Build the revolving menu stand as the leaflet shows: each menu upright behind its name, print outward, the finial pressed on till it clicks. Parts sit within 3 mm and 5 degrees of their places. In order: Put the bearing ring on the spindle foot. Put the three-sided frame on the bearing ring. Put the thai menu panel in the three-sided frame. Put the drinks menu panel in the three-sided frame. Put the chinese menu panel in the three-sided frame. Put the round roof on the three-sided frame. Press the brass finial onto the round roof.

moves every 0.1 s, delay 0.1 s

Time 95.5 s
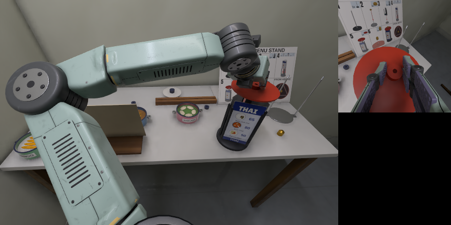C542 R571563357563559551575474439031e445542309

R500506500e500510505
R500505500
R500505500
R500505500
R500505500
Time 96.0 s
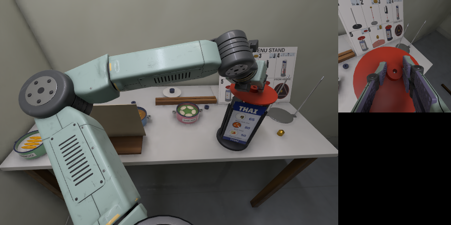C542 R571566358563559551575474439031e445546311

R500506500
R500506500
R500506500
R500505500
R500505500
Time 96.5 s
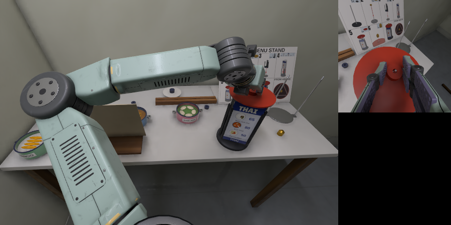C542 R571569357563559551575474439031e445548312

R500504500
hold
R500500500
hold
hold
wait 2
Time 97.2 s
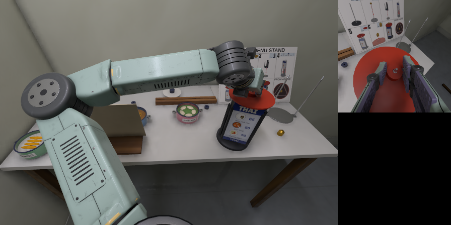C542 R571570357563559551575474439031e445548312

hold
R500500500500500500510
R500500500500500500509
hold
hold
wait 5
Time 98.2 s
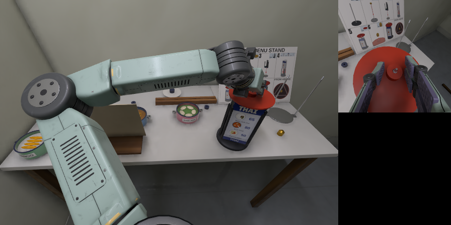C542 R571570357563559551575474439040e445548312

hold
R498489497
R495477494500500500492
R494463493500497501500e503489497
R496456495500494502500e511489504
R503455498501489503500e525484511
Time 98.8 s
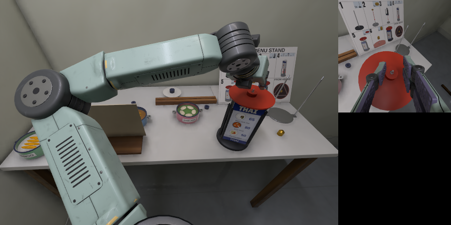C542 R570559355561559553576475441032e445545311

R512464501501485504500e539479516
R527487503500483504500e554486526
R540511505500483504500e566499534
R546527506500484504500e572513536
R547532505500484504500e574512528
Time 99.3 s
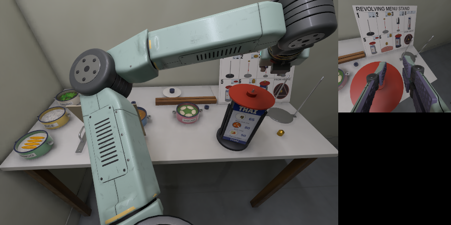C542 R581552357541563566591480462032e466540321

R547532504500484503500e570502515
R547532504500485503500e568496506
R547532504500485504500e569498501
R546532504500485504500
R544534504500485504500
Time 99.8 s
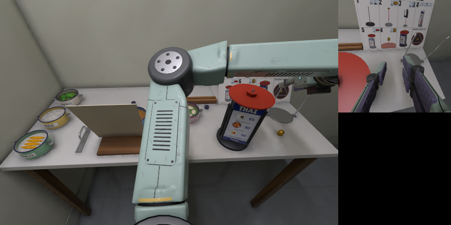C542 R605568359517566573598487489032e503542328

R542538503500485503500
R539542503500484504500
R534545503500484504500e562521483
R528549502499484503500e556523481
R522552502499484503500e549530481
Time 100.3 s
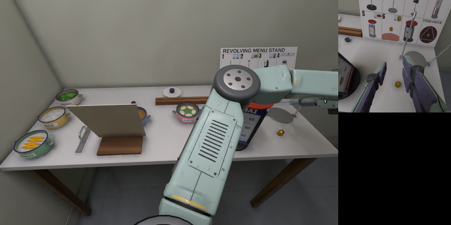C542 R625589361491567574598494518032e537549322

R515554501498484503500
R510554500498485503500
R505548500499488502500
R502538500499491501500
R500521500500495500500
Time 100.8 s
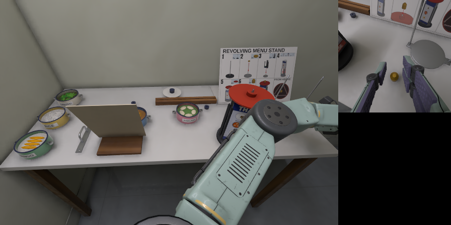C542 R631614361469568566591500542032e559566312

R500508499500498500500
hold
hold
R500512502
R500522502
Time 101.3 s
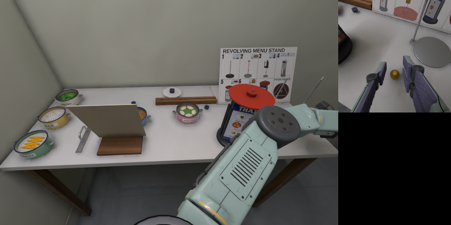C542 R631618361467569565589500545032e561569311

R499526501
R500520500
R500515500
R500509500
R500505500
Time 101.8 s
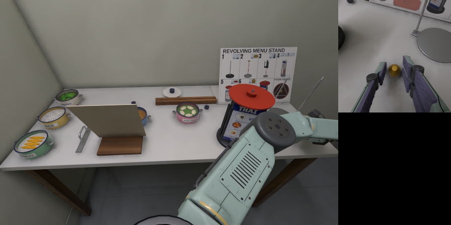C542 R631629361467569565589500545032e562575311

hold
hold
R500500500500500500474
hold
hold
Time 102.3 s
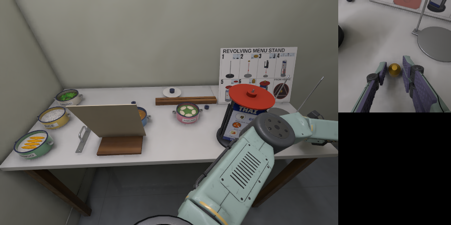C542 R631629361467569565589500545029e562575311

hold
hold
hold
hold
hold
R500491500
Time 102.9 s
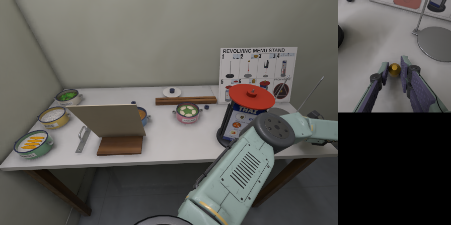C542 R631629361467569565589500545023e562575311

R500482500
R500472500
R500466500
R500458500500503500500
R500449501500506500500
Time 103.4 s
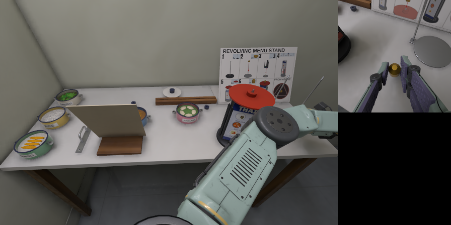C542 R631617361467569565589500545023e561570311

R499445501500508500500
R498445500500509500500
R491447499500510500500
R482447499500510501500
R471453498500509501500
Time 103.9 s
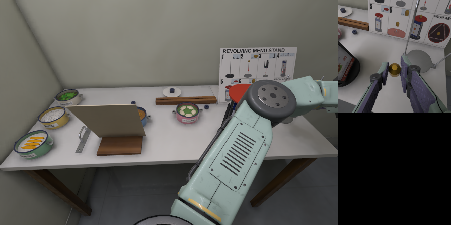C542 R628589361479569570596500529023e553554314

R464460497500509500500
R458465497500509500500
R456467497499509501500
R455468496499508501500
R455469496499508500500
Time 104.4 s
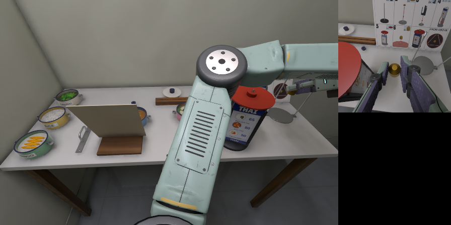C542 R608569360491568572599500512023e527539322

R454467496499508500500e444486503
R454467496499509500500
R454468496500509501500
R455473497500509501500
R458493497500511501500
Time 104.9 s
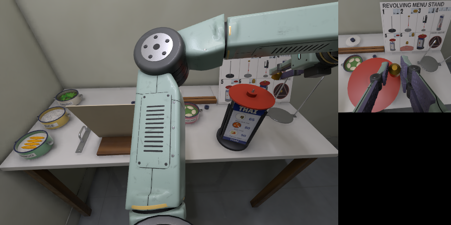C542 R585552357503568573600500496023e498531323

R465517498499513500500
R479530499499511500500
R492531500499508500500e478525507
R500520500
R500508500
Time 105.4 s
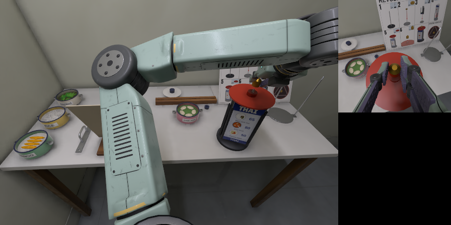C542 R573561356516568571597500477023e476539324

hold
hold
hold
R500502500
R500505500
R500506500
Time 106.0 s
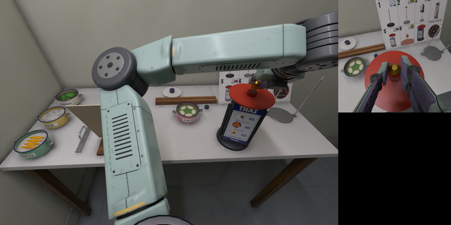C542 R573562356516569571597500478023e475541325

R500506500
R500506499
R500506500
R500506501
R500506501
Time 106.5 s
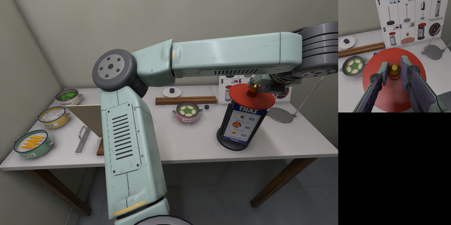C542 R573565356516569571597500478023e475542325

R500508501
R500510501
R500512501
R500514502
R500516502
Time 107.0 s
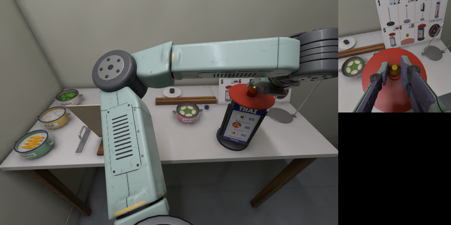C542 R573566356517567572597500478023e475542326

R500501501499500500500
R500500501498500501500
hold
hold
hold
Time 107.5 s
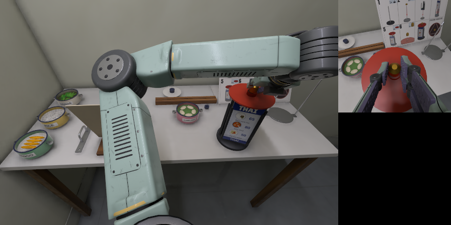C542 R572566356517568571597500477023e475542325

hold
R500499500499500500500
hold
hold
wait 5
R500499499500500500513
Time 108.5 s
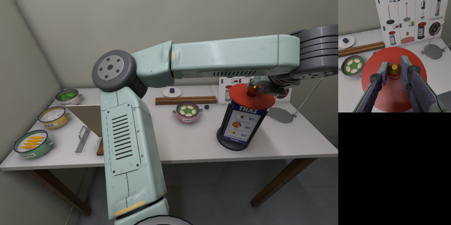C542 R573566356517569571597500477023e475542325

hold
hold
R500500500
hold
hold
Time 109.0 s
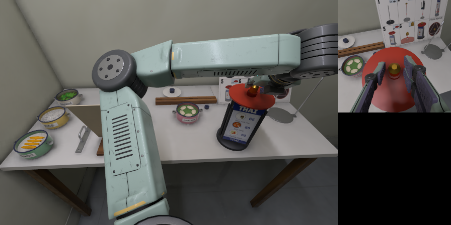C542 R573566356517569571597500477036e475542325

R499496498
R498487494
R497477488
R496470484
R495467480
R494466475
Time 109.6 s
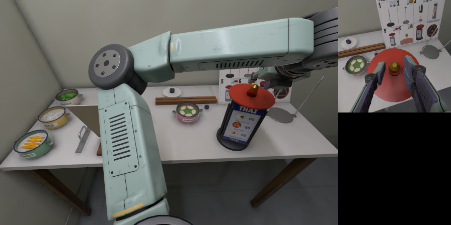C542 R571557351517569571597500477036e475538323

R494470473
R495476474e504487494
R496485482
R499494491
hold
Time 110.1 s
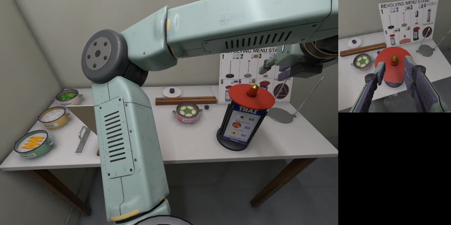C542 R569544339517569571597500477036e476531319

hold
hold
hold
hold
hold
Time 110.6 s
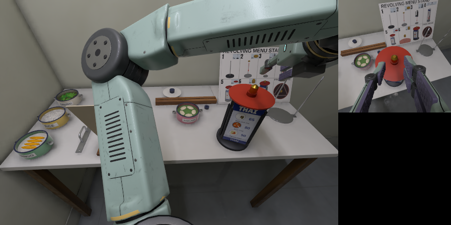C542 R569544339517569571597500477036e476530319

hold
hold
hold
hold
hold
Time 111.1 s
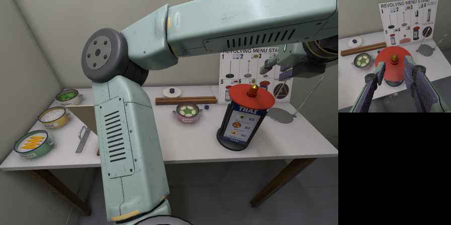C542 R569544339517569571597500477036e476530319

done
